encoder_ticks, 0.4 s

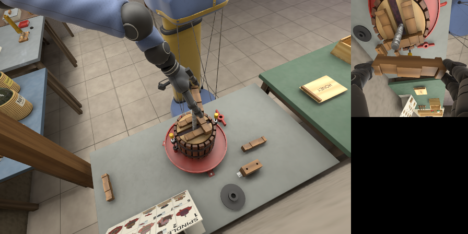R joints 109 75 -120 125 -53 5 -18, 614 -350 1108, 17 40 -90, -92 40 0, 134, tips 0 -80 178, 15 77 178, -15 77 179. Torso joints 882. Base. Camera 993 -583 1631, -54 18 -82, 47 87 -11
3293,2901,679,3474,1440,2103,1848,134,0,-80,178,15,77,178,-15,77,179,882,0,0,2048

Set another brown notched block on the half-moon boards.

3274,2897,646,3338,1418,2215,1569,120,0,-58,181,15,57,181,-15,59,181,882,0,0,2048
